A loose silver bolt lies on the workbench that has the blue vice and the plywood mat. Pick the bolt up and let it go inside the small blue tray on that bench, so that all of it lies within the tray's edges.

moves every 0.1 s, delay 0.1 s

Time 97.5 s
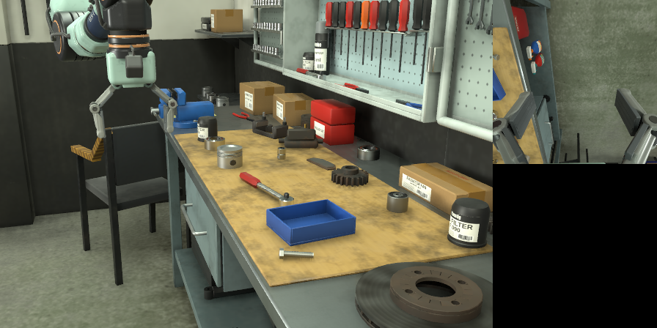C517 R453549455500600500404500471096e416513518

hold
R503500501499498500500
R508499503498496499500
R515500506497492499500
R521501508496488498500
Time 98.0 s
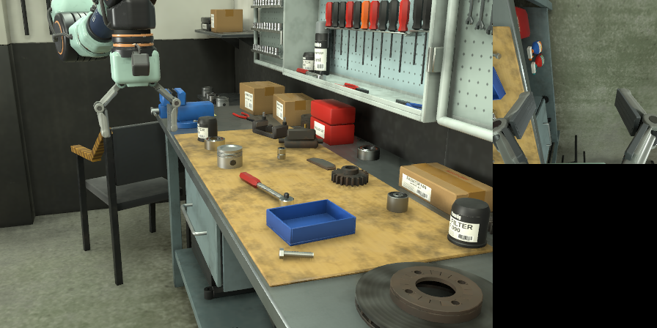C517 R456549456501600498406500466096e416513519

R524501509495486497500
R527502510494484497500
R528504511494484496500
R528505511494484496492
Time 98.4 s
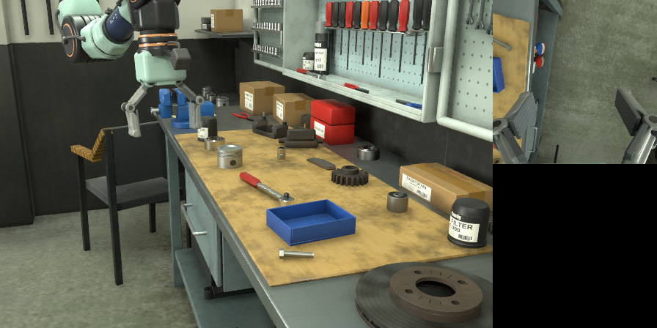C517 R465549459505600492414500449096e419514523

R527504510495484496500
R529505511495484495481
R528506511495484494500
R528506511496483494484
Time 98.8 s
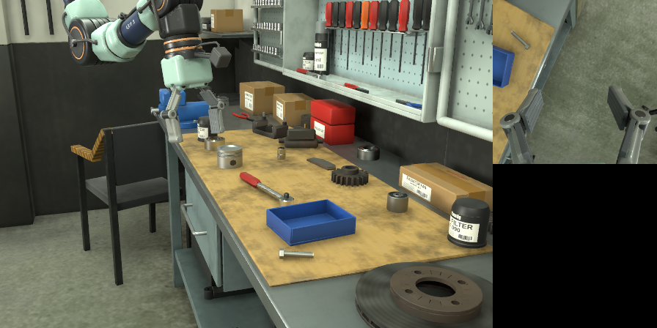C517 R479552465515598485431500427076e421516527

R528505510496484494500
R527506511496484494482
R527507512497484494500
R527506511497484493483
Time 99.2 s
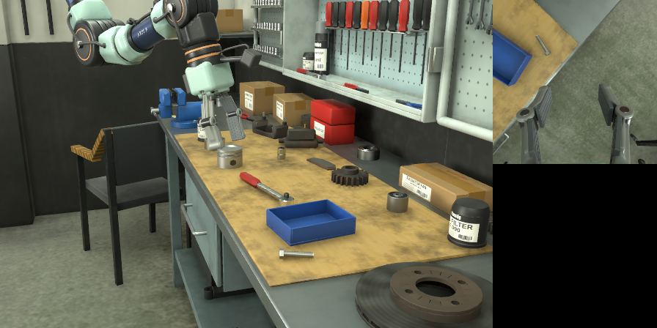C517 R492555469527595485452500412054e423517530

R528507511497484493500
R527508511498484493484
R527508510499484493500
R526508510499484493500
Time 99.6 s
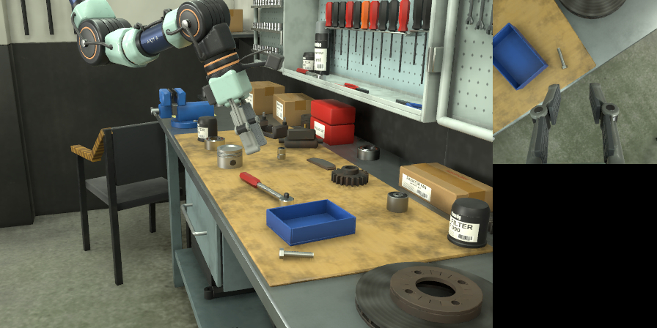C517 R504558474539592490475500403032e425516531

R524508510499486493500
R519507508499488494500
R515506506500491495500
R510505504500494497500
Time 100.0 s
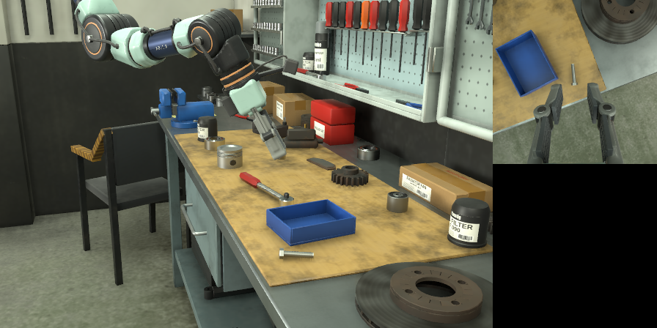C517 R514561478548588497495500400032e428514530

R505503502500496498500
hold
R500500500
hold
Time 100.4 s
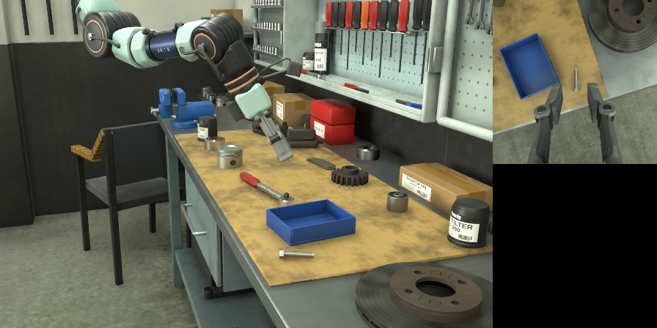C517 R516562479550587500500500400032e429513530

hold
R500502500
R500507500e500506500
R500513500e500514500
R500519500e500519500
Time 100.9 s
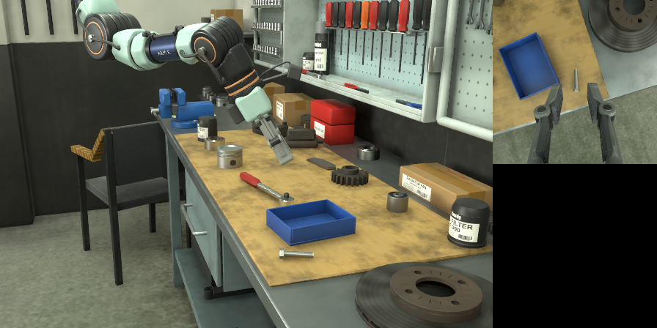C517 R516564479550587500500500400032e429514530

R500524500e500520500
R500524500e500520500
R500521500e500520500
R500519500e500520500
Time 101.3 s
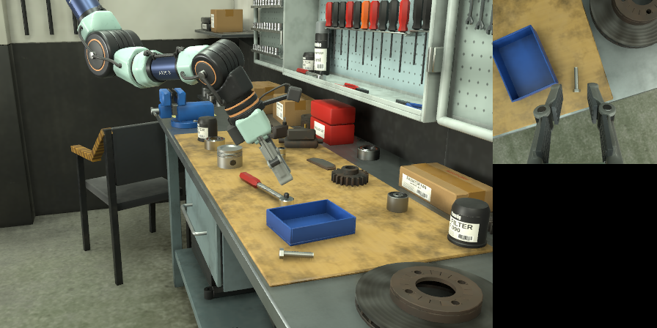C517 R516575479550587500500500400032e429522530

R500519500e500519500
R500518500e500519500
R500519500e500519500
R500520500e500520500
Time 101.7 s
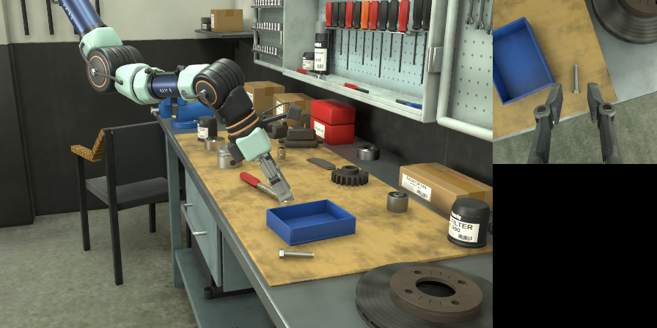C517 R516583479550587500500500400032e429531530

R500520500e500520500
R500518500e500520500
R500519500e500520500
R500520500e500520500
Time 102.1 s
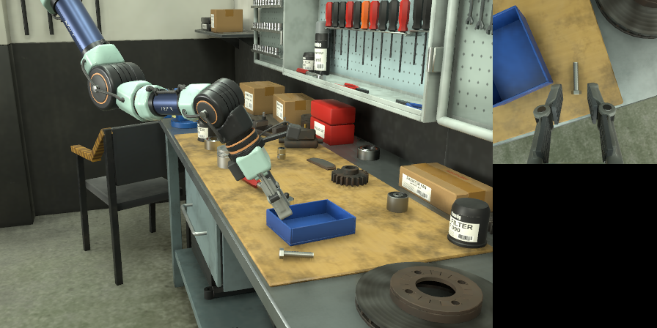C517 R516592479550587500500500400032e429540530

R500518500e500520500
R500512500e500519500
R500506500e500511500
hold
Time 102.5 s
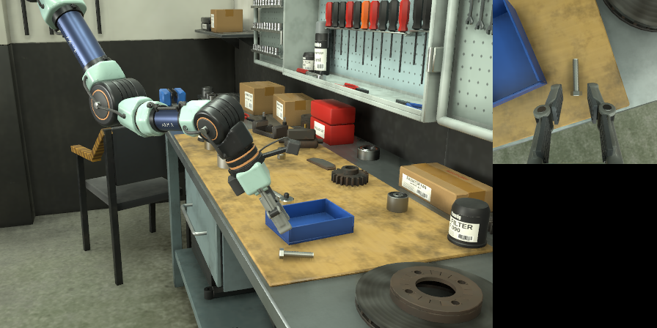C517 R516598479550587500500500400032e429548530

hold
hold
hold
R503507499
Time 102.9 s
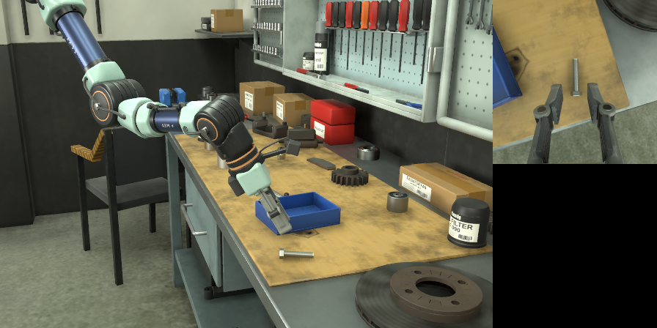C517 R516599479550587500500500400032e429549530

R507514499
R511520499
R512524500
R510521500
